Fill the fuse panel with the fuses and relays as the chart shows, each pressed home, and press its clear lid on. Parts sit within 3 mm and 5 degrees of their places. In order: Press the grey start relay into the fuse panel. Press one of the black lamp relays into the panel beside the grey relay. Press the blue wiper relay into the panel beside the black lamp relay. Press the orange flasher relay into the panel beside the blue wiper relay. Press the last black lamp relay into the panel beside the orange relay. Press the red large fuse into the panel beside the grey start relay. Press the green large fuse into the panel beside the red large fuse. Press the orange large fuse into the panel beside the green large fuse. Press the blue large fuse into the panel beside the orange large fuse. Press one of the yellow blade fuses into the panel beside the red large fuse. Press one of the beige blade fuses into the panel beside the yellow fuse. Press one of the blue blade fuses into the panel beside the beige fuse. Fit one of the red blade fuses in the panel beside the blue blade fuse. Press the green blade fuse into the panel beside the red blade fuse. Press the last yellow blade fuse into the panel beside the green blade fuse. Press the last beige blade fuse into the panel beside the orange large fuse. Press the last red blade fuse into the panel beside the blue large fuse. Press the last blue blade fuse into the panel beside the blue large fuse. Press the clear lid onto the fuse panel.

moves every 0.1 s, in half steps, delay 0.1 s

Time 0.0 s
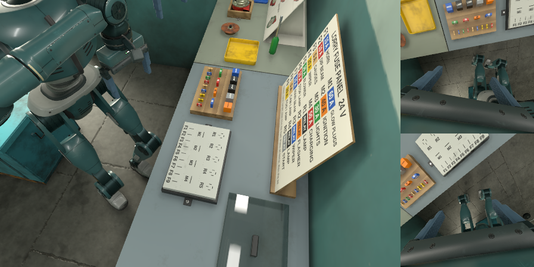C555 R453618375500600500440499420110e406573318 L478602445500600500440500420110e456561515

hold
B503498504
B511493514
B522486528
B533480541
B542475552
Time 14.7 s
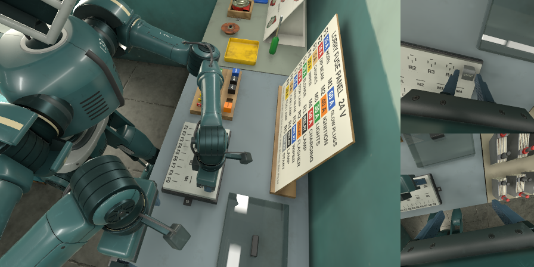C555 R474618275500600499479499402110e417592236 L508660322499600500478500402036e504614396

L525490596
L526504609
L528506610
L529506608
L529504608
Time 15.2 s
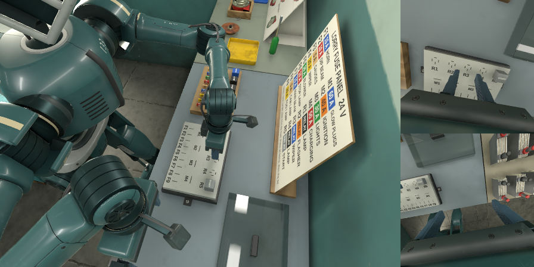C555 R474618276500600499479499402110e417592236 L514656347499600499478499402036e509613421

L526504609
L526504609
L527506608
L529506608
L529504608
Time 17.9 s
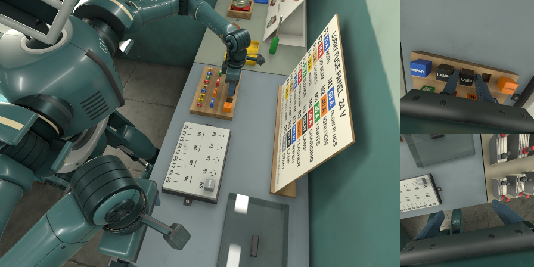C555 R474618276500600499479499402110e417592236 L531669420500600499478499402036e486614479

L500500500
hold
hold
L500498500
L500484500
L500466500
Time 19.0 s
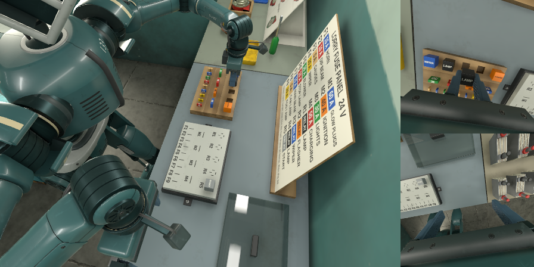C555 R474618276500600499479499402110e417592236 L530656418500600499478499402026e488610478

L475492399
L472498394
L474500395
L474500395
L474500395
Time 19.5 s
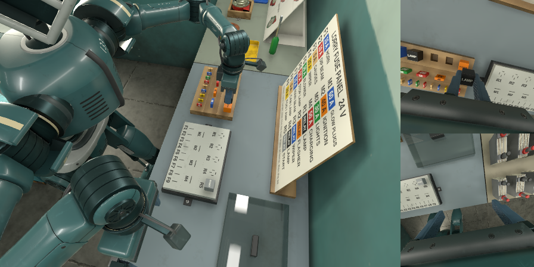C555 R474618276500600499479499402110e417592236 L524653392499600500478500402026e500612461

L474500395
L472498394
L472498396
L472500396
L473500397
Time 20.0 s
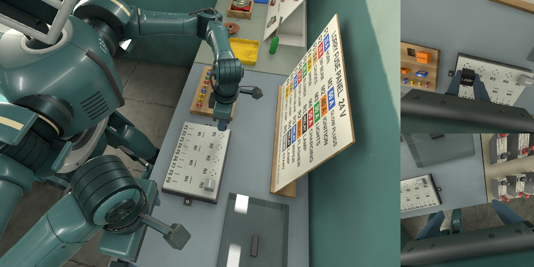C555 R474618276500600499479499402110e417592236 L518653364499600500478500402026e508613436

L474500395
L475502399
L476506408
L483522436
L491536465
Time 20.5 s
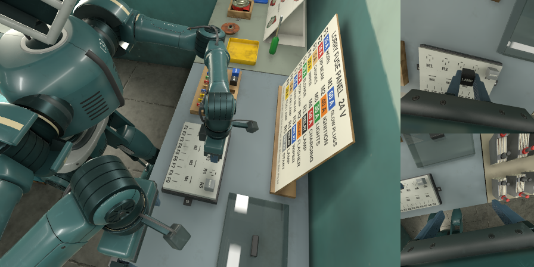C555 R474618275500600499479499402110e417592236 L511654337499600500478500402026e508611410

L498540489
L499532497
L500518500
hold
hold
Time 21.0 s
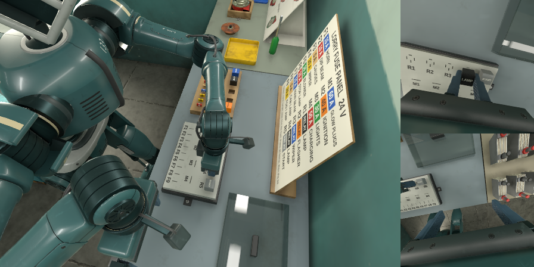C555 R474618276500600499479499402110e417592236 L510662332499600500478500402026e506615406

L500500500
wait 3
L499504502
L499508502
L499510502
L500510500
L500514500
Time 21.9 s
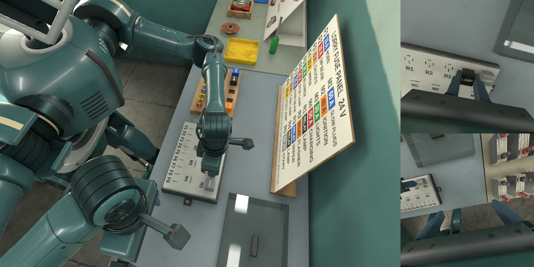C555 R474618276500600499479499402110e417592236 L510664332499600500478500402026e506616406

L500516500
hold
hold
hold
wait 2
L500526500
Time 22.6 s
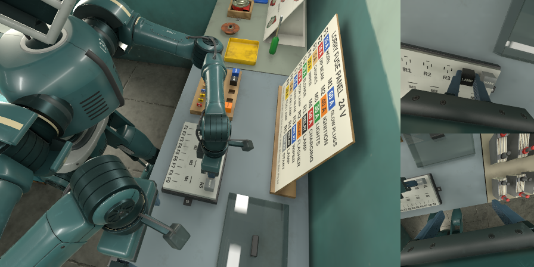C555 R474618276500600499479499402110e417592236 L510665332499600500478499402026e506617406

L500538500
L500536500
hold
hold
hold
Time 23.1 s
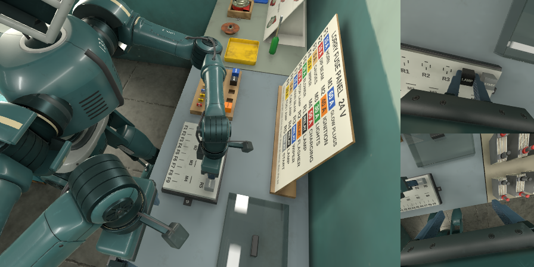C555 R473618276500600499479499402110e417592236 L510667332499600500478500402026e506617406

hold
L499516502
L499502502500500500510
L500498500
L500498500
hold
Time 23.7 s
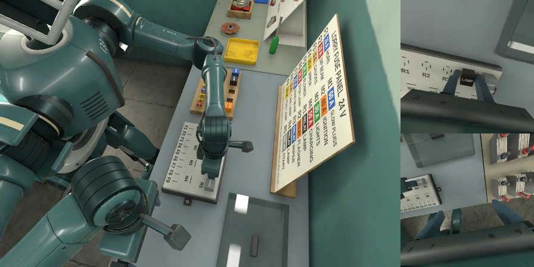C555 R474618275500600499479499402110e417593236 L510666332499600500478500402036e506617406

L500496500
L500484500
L501468504
L505454521
L512448543
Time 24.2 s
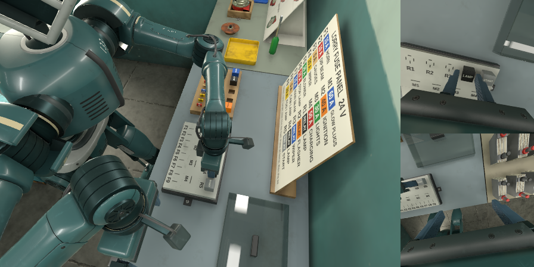C555 R474618275500600499479499402110e417592236 L510662333499600500478500402036e507615407

L520468573
L527490597
L527504608
L527506608
L527504608
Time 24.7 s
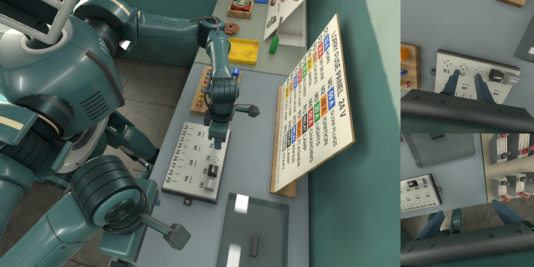C555 R474618276500600499479499402110e417592236 L516656356500600499478499402036e509613426

L529504608
L529504608
L527504608
L527504608
L527504608
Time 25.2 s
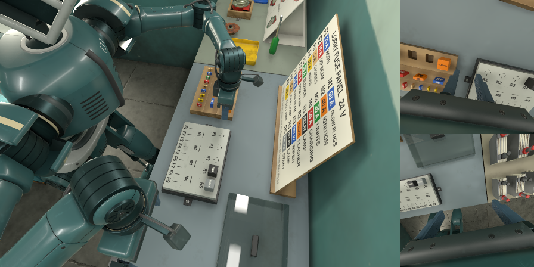C555 R474618276500600499479499402110e417592236 L523657385500600499478499402036e504613453

L529504608
L529504608
L527504608
L527504608
L527504608502500501500
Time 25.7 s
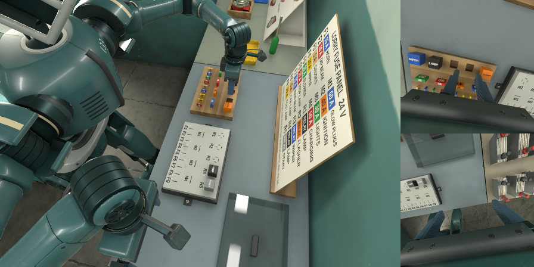C555 R474618276500600499479499402110e417592236 L529658414500600499478499403036e491611475

L527504608
L527506601
L524508592
L516518563
L509524535
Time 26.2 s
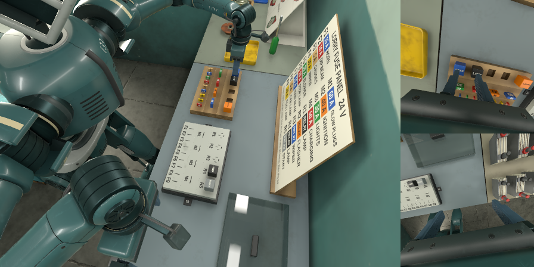C555 R474618276500600499479499402110e417592236 L536660440500600499478499402036e479609486

L503520514
hold
hold
hold
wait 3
L500512500
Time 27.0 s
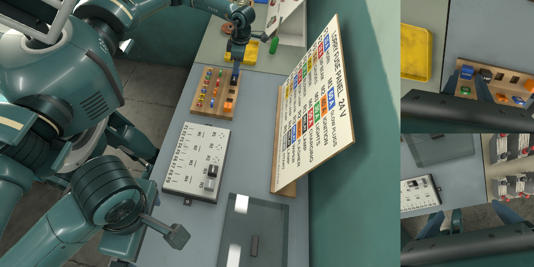C555 R474618276500600499479499402110e417592236 L536663443500600499478499402036e477609488

L500522500
L499530502
L500528500
L500516500
L500506500
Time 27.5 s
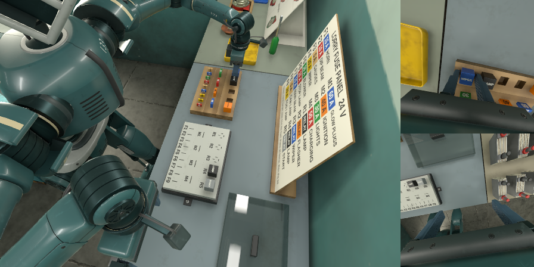C555 R474618276500600499479499402110e417592236 L536669443500600499478499402036e477611487

hold
L500500500499500502463
hold
hold
hold
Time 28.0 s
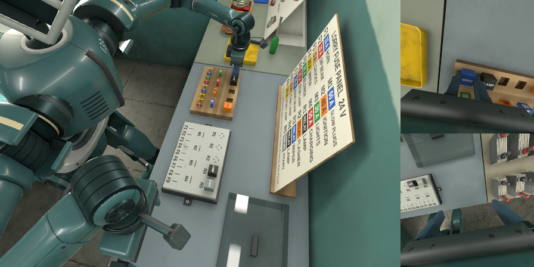C555 R474618276500600499479499402110e417592236 L536669443499600499478499402027e477611487

L500496500
L500484500
L500468500
L502448501
L499436496
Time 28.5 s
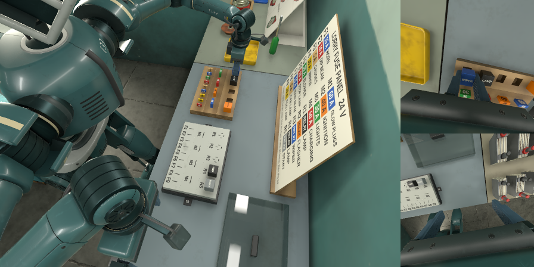C555 R474618276500600499479499402110e417592236 L536664443499600499478499402026e477610487

L492444469
L484460437
L480480414500498500500
L477492400
L474498395500500500500
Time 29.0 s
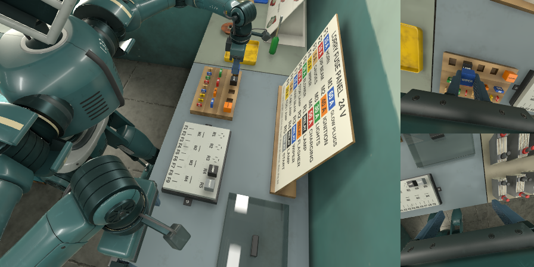C555 R474618275500600499479499402110e417592236 L533653429499600499479499402026e482609484

L472500394e548504449
L473500397
L474498395
L472500394
L472500394
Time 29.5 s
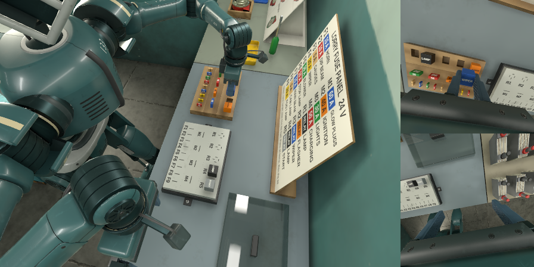C555 R474618276500600499479499402110e417593236 L527653401499600500478499402026e495610469

L473500397498500499500
L474500395
L474500395
L473498397
L472498396
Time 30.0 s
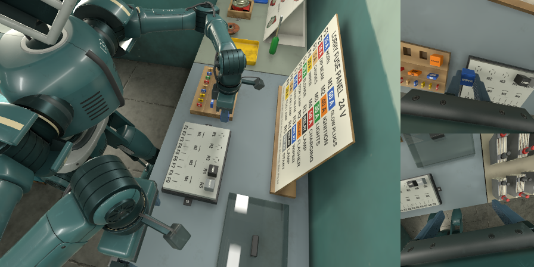C555 R474618276500600499479499402110e417593236 L520653372499600500478499402026e506612447

L473500397
L475502399
L476506406
L481522434
L491538465
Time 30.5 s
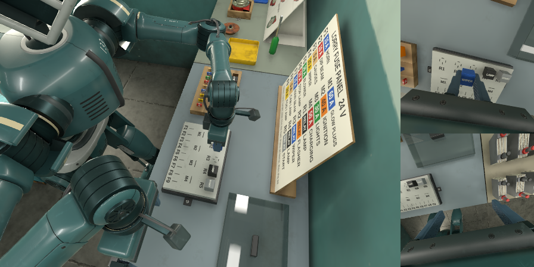C555 R474618275500600499479499402110e417593236 L514654346499600500478500402026e509612421

L498540489
L499532497
L500518500
hold
L499500502
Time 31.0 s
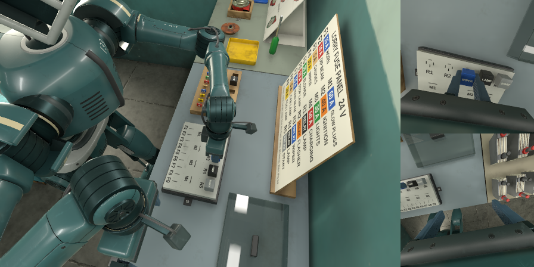C555 R474618276500600499479499402110e417593236 L513662344499600500478499402026e508616417

hold
hold
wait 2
L500504500
L500506500
L500510500
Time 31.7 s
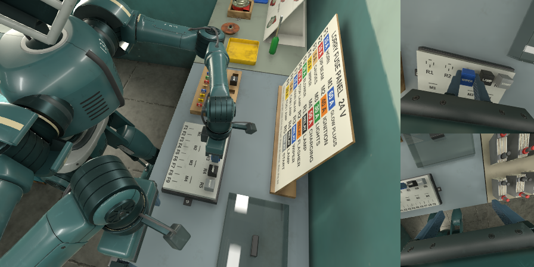C555 R474618276500600499479499402110e417593236 L513663344499600500478499402026e508616418

L500512500
L500514500
L500514500
L500512500
hold
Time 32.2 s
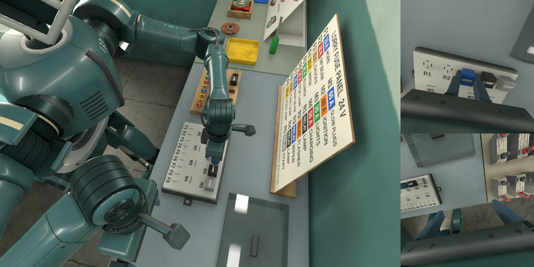C555 R474618276500600499479499402110e417593236 L513665344499600499478499402026e508617418

hold
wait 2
L500524500
L500538500
L500536500
L500530500502500501500
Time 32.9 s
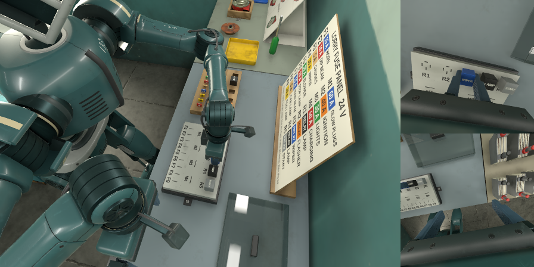C555 R473618276500600499479499402110e417593236 L513667344499600499478499402026e508618418

hold
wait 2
L500514500
L500502500500500500510
L500498500
hold
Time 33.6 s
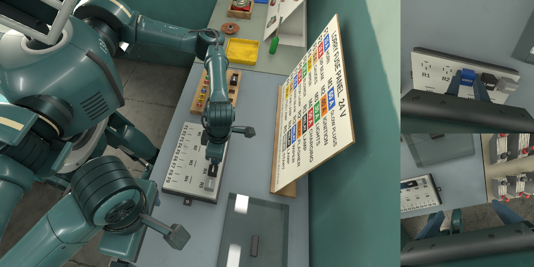C555 R474618275500600499479499402110e417593236 L513667344499600500478500402032e508618417

hold
L500496500
L500484500
L501466504
L506454524
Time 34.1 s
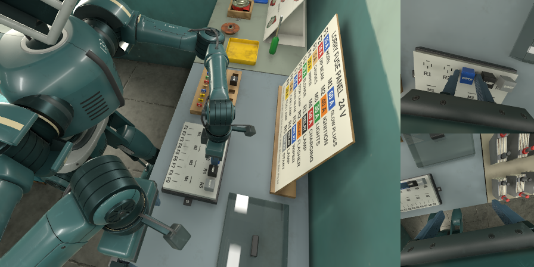C555 R474618276500600499479499402110e417593236 L513664344499600500478500402036e508617417

L513452547
L520472575
L525494596
L528506610
L528508612
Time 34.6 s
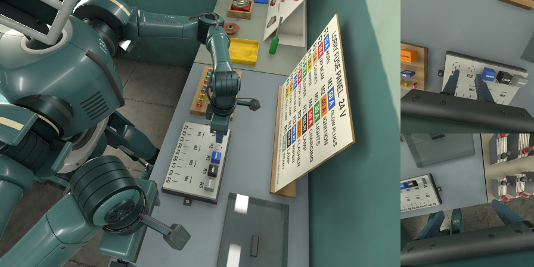C555 R474618276500600499479499402110e417593236 L517657362499600499478499402036e509613432

L528508610
L527508608
L526510605
L523512595
L517520566
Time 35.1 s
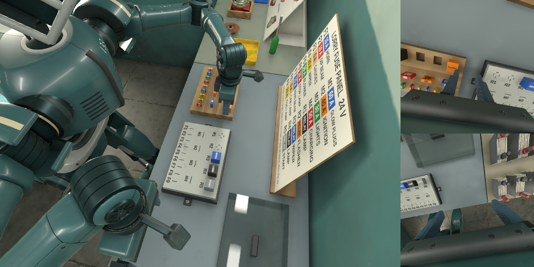C555 R474618276500600499479499402110e417593236 L524659391499600499478499402036e501613459

L509526533
L504518512
hold
L500502500
hold
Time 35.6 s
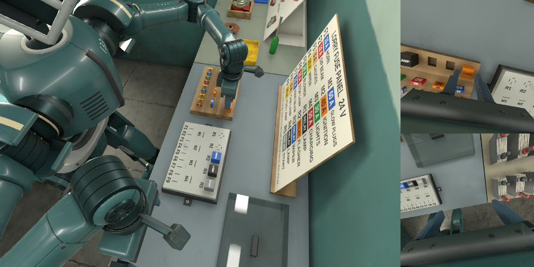C555 R474618276500600499479499402110e417593236 L526662398499600499478499402036e497614466

hold
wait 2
L500512500
L500524500
L500530500
L501528498
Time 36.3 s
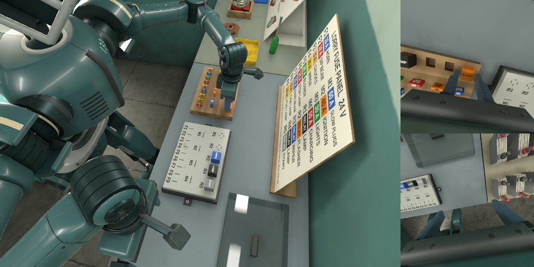C555 R474618276500600499479499402110e417593236 L525665398499600500478499402036e497615466

L501518498
hold
hold
L499500502500500500463
hold
L500500500
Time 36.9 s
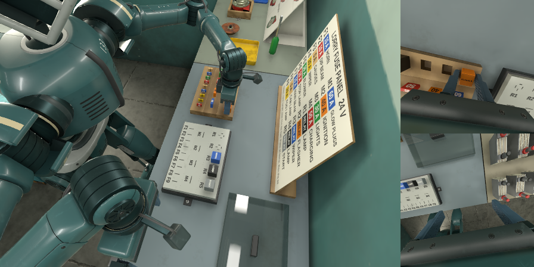C555 R474618276500600499479499402110e417593236 L526669397499600500478499402036e497616466

hold
L500496500
L500482500
L499464497
L497448486
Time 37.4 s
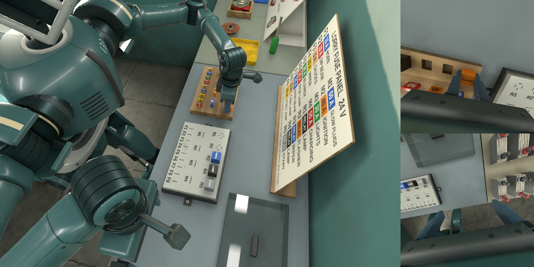C555 R474618276500600499479499402110e417593236 L526668397499600500478499402026e497616466

L493440468
L484454433
L477474405
L474488391
L472488388
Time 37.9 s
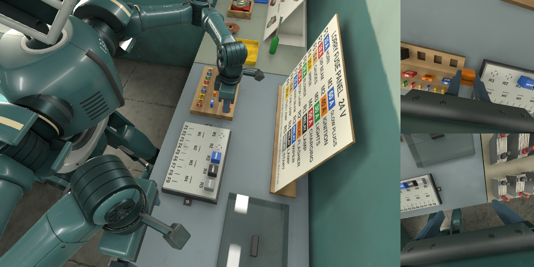C555 R474618276500600499479499402110e417593236 L522656384499600500478499402026e503612455

L472490390
L473494397
L480514425
L488532457
L495540483
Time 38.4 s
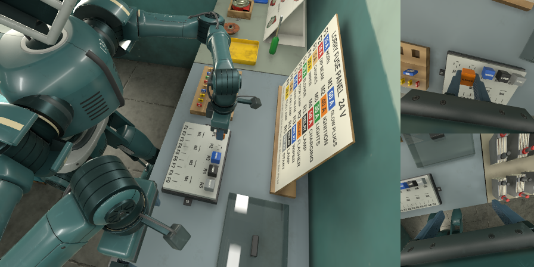C555 R474618275500600499479499402110e417593236 L516655358499600500478500402026e509612430

L499534496
L500520500
L500506500
hold
L500500500
hold
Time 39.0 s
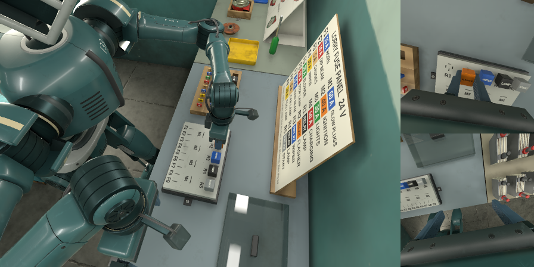C555 R474618276500600499479499402110e417593236 L516662355499600500478500402026e509616429

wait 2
L500504500
L500508500
L500510500
L498512499
L498514499
L500516500
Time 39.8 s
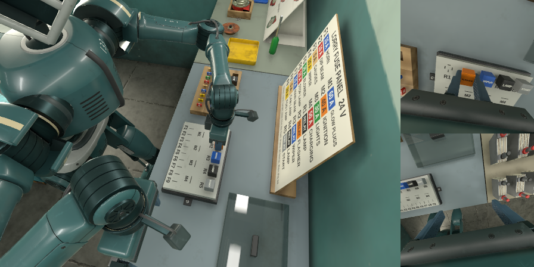C555 R474618276500600499479499402110e417593236 L516664355499600500478500402026e508617429

L500514500
hold
hold
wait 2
L500528500
L500542500
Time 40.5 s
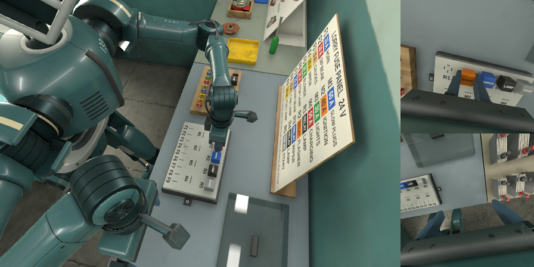C555 R474618276500600499479499402110e417593236 L516665355499600500478500402026e508617429

L500540500
hold
hold
hold
hold
L500516500
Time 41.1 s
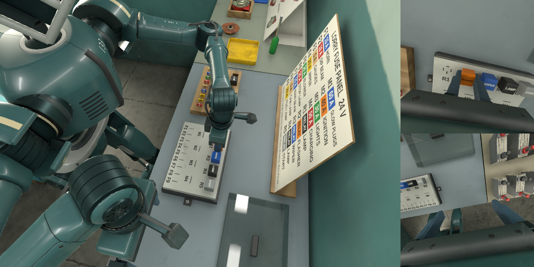C555 R473618276500600499479499402110e417593236 L516667355500600500478500402026e508618429

L500502500500500500510
L500498500
hold
hold
L500496500
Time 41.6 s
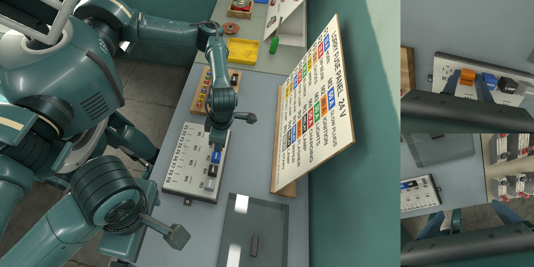C555 R474618275500600499479499402110e417593236 L516666355500600500478500402036e508618429

L500484500
L501466503
L505452521
L512450545
L520470575
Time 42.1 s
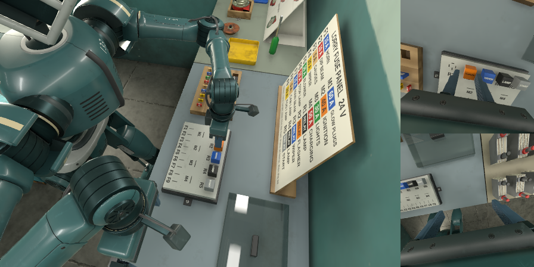C555 R474618275500600499479499402110e417593236 L516658358500600500478500402036e509614430

L527494597
L529504608
L528506610
L526506609
L527506608
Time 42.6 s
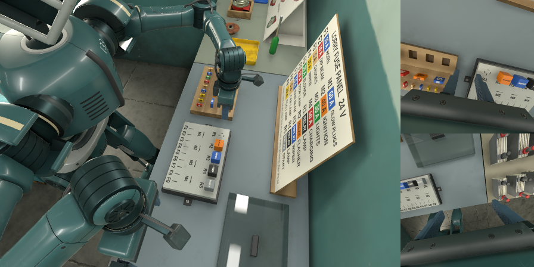C555 R474618276500600499479499402110e417593236 L523657385500600499478499402036e504612453

L529506608502500501500
L529506608
L528506610
L526506609
L527506603
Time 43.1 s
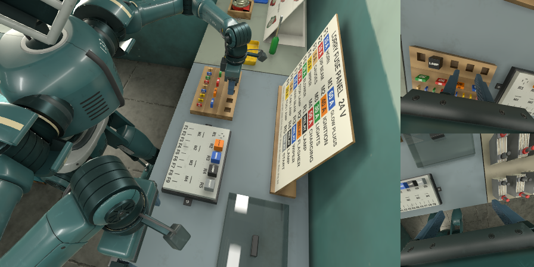C555 R474618276500600499479499402110e417593236 L530658414500600499478499402036e491611474

L524508592
L517518564
L509526535
L502520513
hold
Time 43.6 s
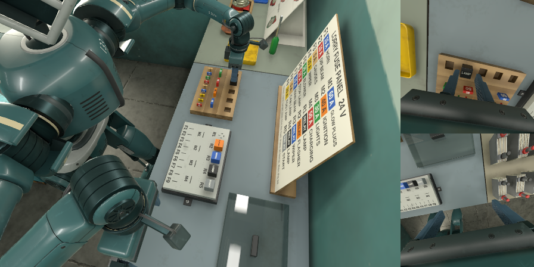C555 R474618276500600499479499402110e417593236 L534662431500600499478499402036e482610484

hold
hold
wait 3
L500512500
L500524500
L500530500
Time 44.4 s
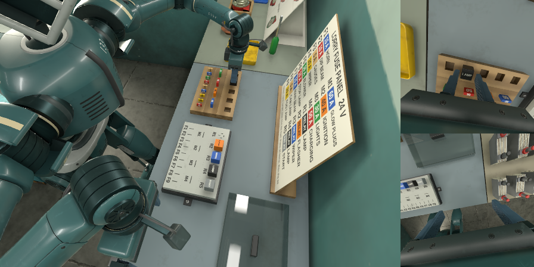C555 R474618276500600499479499402110e417593236 L534664432500600499478499402036e481611484

L501528498
L500518500
L500506500
hold
L500500500500500500463
hold
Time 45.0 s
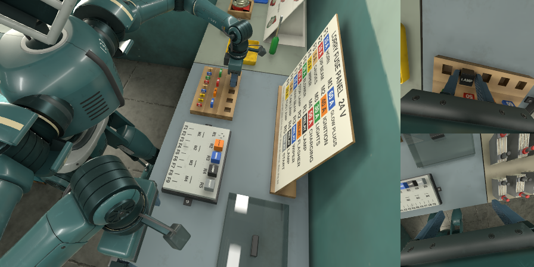C555 R474618276500600499479499402110e417593236 L534669432500600499478499402036e481612484

hold
hold
L500498500
L500484500
L499468496
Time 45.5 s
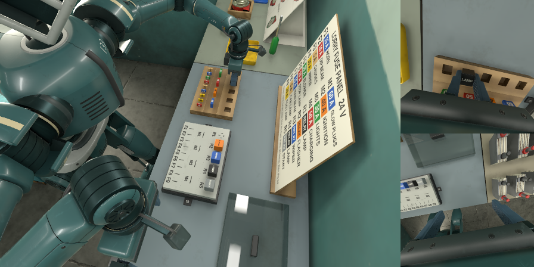C555 R474618276500600499479499402110e417593236 L534669432500600500478499402026e481612484

L494456475
L487454448
L480464420
L475478404
L474488395e549500446
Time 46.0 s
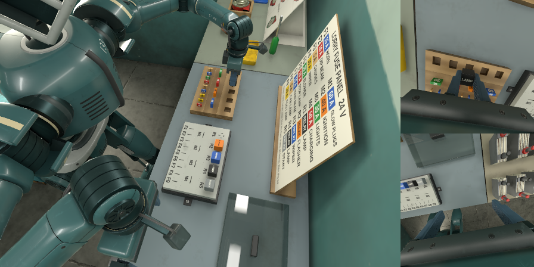C555 R474618276500600499479499402110e417593236 L531659419500600500478500402026e486611480

L474490395
L472488394
L472488394
L472488394
L474490395
